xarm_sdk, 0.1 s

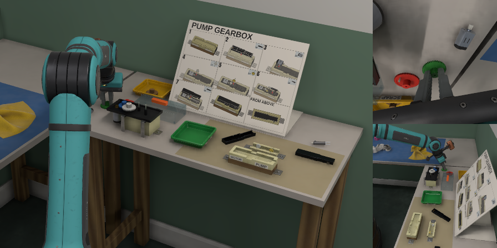R 795 493 20, 31 21 -93, -56 83 0, 14. Camera -618 -743 986, 73 47 -49, 56 -83 3
arm.set_servo_cartesian([795.1, 493.1, 20.1, 180.0, 22.2, -146.1])
arm.set_gripper_position(106)

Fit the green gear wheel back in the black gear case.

arm.set_servo_cartesian([794.6, 493.1, 20.3, 179.9, 22.2, -146.1])
arm.set_gripper_position(0)
